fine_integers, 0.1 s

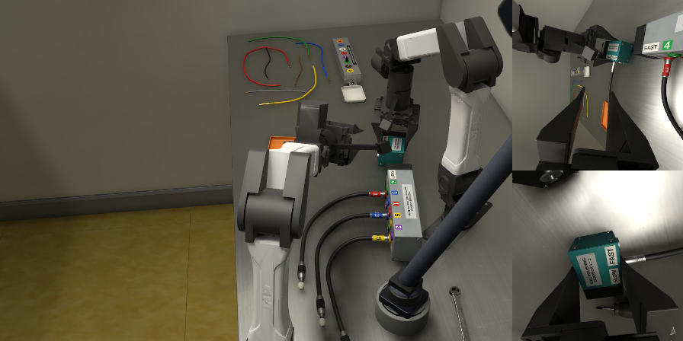R 298 -380 50, 0 0 -100, 86 51 0, 60. L 266 -194 184, 27 -87 -41, -19 37 -91, 36. Camera -371 681 969, 58 -52 -63, -70 -71 -6
29759,-38009,4989,-15505,-27290,-51,5978,26641,-19356,18379,-4682,24962,-16227,3604

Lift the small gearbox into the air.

29799,-38064,5213,-15469,-27307,-42,4949,26659,-19382,18325,-4684,24972,-16217,3604
